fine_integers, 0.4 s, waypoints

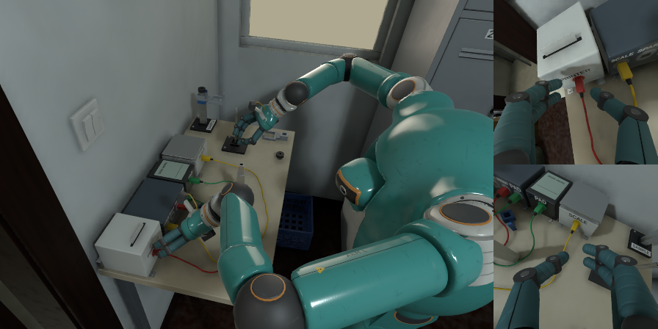R 491 -227 128, 68 16 -71, 44 -87 22, 20, tips 0 -19 145, 12 18 147, -12 19 147. L 567 193 83, 69 17 -70, -21 -88 -42, 43, tips 0 30 145, 12 -28 146, -12 -30 147. Base. Camera 300 606 745, 15 -74 -65, -97 -23 4
49146,-22690,12827,27661,7951,11746,2001,0,-1877,14528,1151,1811,14658,-1152,1858,14661,56726,19264,8269,-25811,5045,-9955,4262,0,3050,14492,1152,-2799,14636,-1152,-3046,14668,0,0,0

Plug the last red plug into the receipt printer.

49134,-22687,12869,27654,7951,11751,2020,0,-1832,14522,1152,1745,14688,-1152,1851,14673,52361,20955,11487,-26658,6416,-10725,4458,0,3096,14491,1152,-2986,14633,-1151,-3044,14657,-1,-1,1
